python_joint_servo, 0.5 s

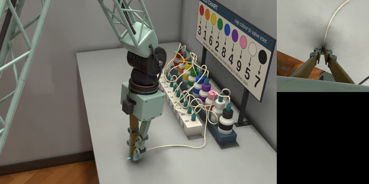R joints 56 27 125 3 35 -169, 350 -450 891, -5 12 -99, -93 -36 0, 14. Torso joints 37. Base. Camera -421 -276 1630, 82 -20 -54, -24 -97 -1
arm.servo_j([0.969, 0.474, 2.185, 0.046, 0.608, -2.948])
arm.gripper.move(0.014)
torso.move(0.037)
base.move(0.000, 0.000, 0.000)

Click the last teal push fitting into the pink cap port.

arm.servo_j([0.890, 0.330, 2.252, -0.315, 0.435, -2.476])
arm.gripper.move(0.000)
